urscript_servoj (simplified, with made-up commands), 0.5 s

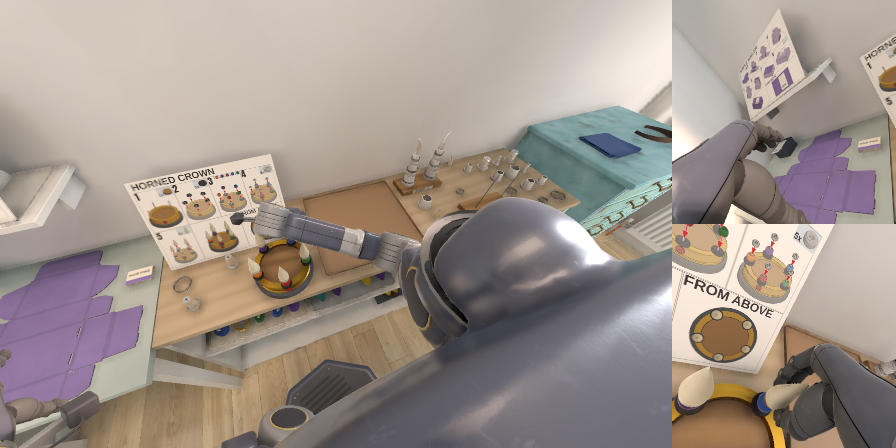R joints 33 40 -72 93 2 -99 78, 520 -183 110, 0 0 -100, 75 -66 0, 16, tips 9 30 124, 24 63 125, 6 60 124, -10 43 56, -22 41 51. L joints -81 29 126 141 22 -66 -43, 399 328 264, 54 17 -82, -79 -24 -57, 96, tips 15 12 123, 21 -106 124, 4 -106 125, -13 -107 122, -28 -104 102. Torso joints 622. Base. Head -37 52. Camera 92 -48 696, 50 -37 -78, -60 -80 0
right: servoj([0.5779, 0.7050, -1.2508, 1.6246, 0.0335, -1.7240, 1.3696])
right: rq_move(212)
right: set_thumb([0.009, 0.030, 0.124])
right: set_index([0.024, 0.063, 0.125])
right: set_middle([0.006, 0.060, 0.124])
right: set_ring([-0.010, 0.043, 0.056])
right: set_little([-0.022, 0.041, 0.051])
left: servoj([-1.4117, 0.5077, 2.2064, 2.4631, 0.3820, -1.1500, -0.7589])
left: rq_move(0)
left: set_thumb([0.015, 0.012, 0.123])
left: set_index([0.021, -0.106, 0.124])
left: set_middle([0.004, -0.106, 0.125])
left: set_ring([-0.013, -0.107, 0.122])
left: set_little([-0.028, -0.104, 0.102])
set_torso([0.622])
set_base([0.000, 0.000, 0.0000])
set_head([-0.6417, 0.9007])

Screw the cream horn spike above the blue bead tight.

right: servoj([0.4977, 0.7200, -1.1998, 1.5681, 0.0216, -1.7898, 1.4622])
right: rq_move(252)
right: set_thumb([0.025, 0.051, 0.117])
right: set_index([0.021, 0.054, 0.122])
right: set_middle([0.006, 0.055, 0.122])
right: set_little([-0.021, 0.041, 0.051])
left: servoj([-1.4086, 0.5035, 2.2004, 2.4584, 0.3789, -1.1487, -0.7550])
set_base([0.000, 0.000, 0.0005])
